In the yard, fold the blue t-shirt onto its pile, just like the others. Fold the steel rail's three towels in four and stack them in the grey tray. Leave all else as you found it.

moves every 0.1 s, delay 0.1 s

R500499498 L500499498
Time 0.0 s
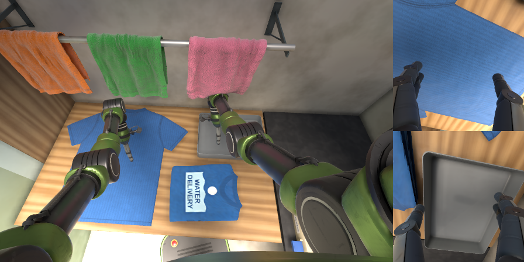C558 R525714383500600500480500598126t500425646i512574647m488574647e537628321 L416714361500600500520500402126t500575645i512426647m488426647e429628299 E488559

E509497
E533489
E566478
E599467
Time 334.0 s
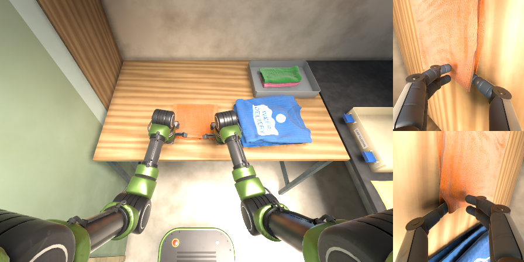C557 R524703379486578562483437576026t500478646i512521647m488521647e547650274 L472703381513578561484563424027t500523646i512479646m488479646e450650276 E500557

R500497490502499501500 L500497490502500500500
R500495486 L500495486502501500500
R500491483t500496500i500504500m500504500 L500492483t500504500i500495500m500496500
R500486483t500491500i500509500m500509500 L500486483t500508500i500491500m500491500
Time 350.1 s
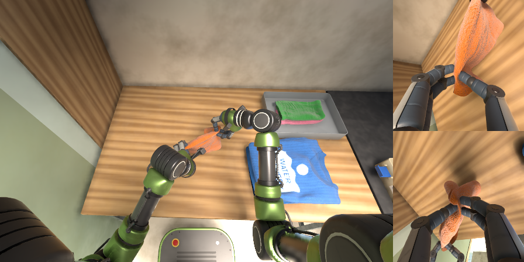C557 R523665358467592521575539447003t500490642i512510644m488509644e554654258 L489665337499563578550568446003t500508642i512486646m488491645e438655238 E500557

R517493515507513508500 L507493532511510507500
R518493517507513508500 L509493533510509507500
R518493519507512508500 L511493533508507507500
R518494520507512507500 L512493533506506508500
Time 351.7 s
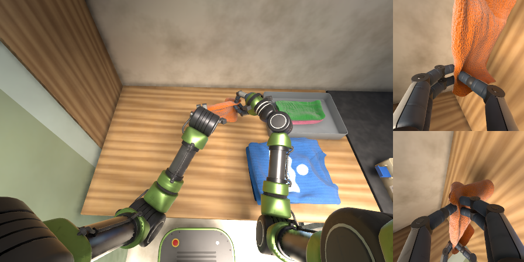C557 R545657389465569564533573440002t500490642i512509644m488509644e556654260 L506657378497546589507589455003t500508642i512486646m488490645e460651270 E500557

R507497511t500517492 L506496512
Rm500488495
L500498501500500501500
Ri500488495
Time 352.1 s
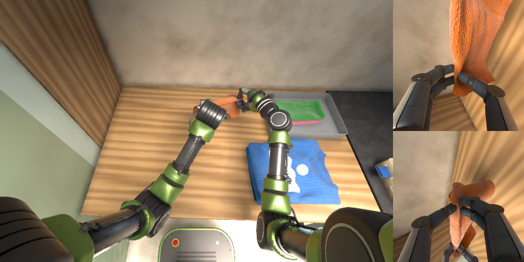C557 R548656393466566567530575441002t500490643i512509644m488509644e557653262 L509656382495545589503589455003t500508642i512486646m488490645e464648275 E500557

hold
hold
B501498498
B504490492
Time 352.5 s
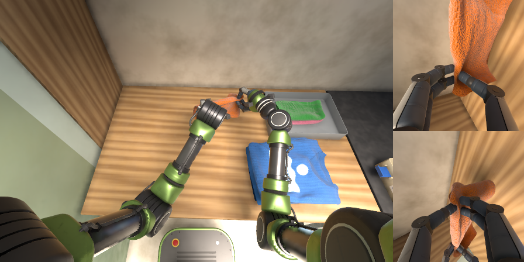C557 R548656393467566567530575441002t500490643i512509644m488509644e557653262 L509656382495545589503589455003t500508642i512486646m488490645e465648275 E500557

B507478484
B511465475
B515455467
B517447461
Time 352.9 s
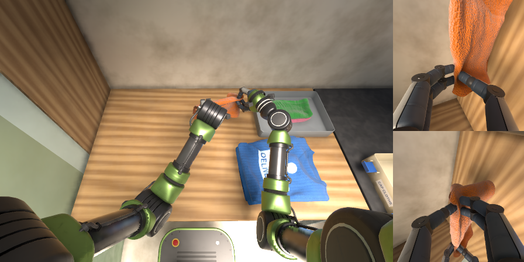C557 R549656393467566567530575441002t500490643i512509644m488509644e557653263 L510656383495545589503589455003t500508642i512486646m488490645e464648275 E500557

B518442458
B519439456
L498498497501500500500 B518440456
B517444458
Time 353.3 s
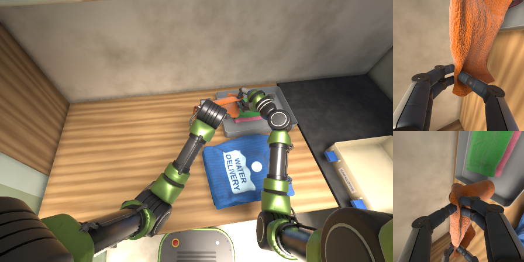C557 R548656392467566567530575441002t500490643i512509644m488509644e553653261 L509656382494546589503589455003t500508642i512486646m488490645e460648273 E500557

B515450462
B514458468
B510469477
B507481486
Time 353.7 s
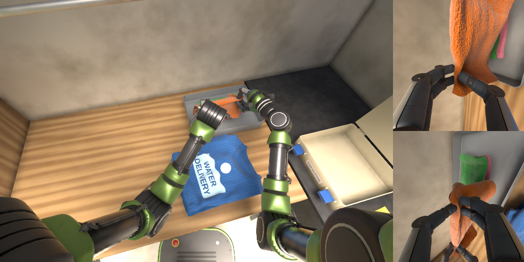C557 R547656392466566567529575441002t500490643i512509644m488509644e553653261 L508656382494545589503589455003t500508642i512486646m488490645e461648274 E500557

hold
hold
hold
hold
